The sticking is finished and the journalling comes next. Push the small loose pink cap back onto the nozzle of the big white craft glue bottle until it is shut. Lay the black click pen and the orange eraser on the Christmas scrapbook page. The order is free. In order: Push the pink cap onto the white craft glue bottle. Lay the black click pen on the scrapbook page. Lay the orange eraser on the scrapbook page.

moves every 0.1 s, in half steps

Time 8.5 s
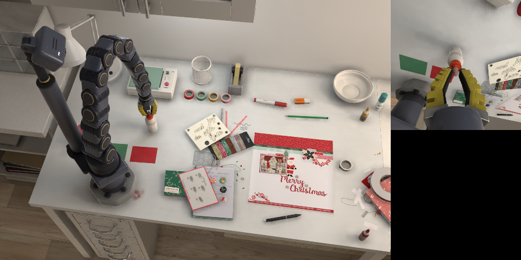C557 R444842492501600500599499515024e436744486

R500502500
hold
hold
R500498500
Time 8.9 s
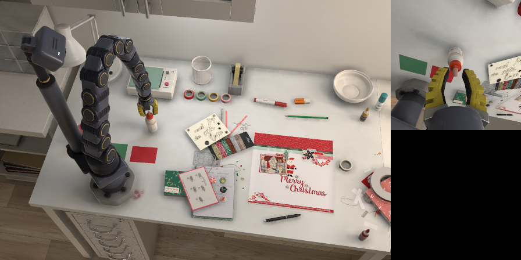C557 R444842492501600500599499515027e436744486

hold
hold
hold
R500482500
R503462497502500501503
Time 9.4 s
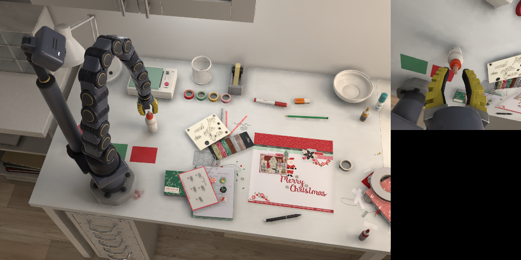C557 R444839492501600500599499515027e435742485

R522456484508498502500
R548462466513496504500
R570482450518496503500
R581500439522496504500
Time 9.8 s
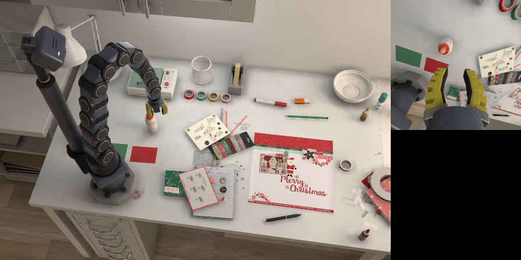C557 R455833484498599511599500517032e445736471

R586506432524494505500
R587506433524494505500
R587506434524494505500
R585508434525494506500
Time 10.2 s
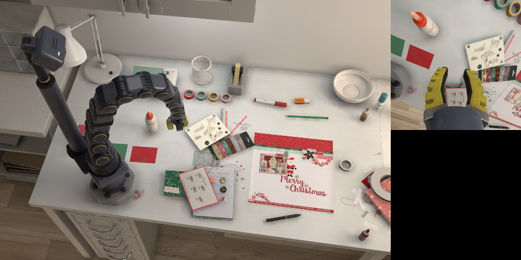C557 R474834470492595529598502522032e467740443

R587508433527494506500e562546358
R586510430527494506500e549554366
R585514428526494504500e538560382
R580516428526494504500e530564402
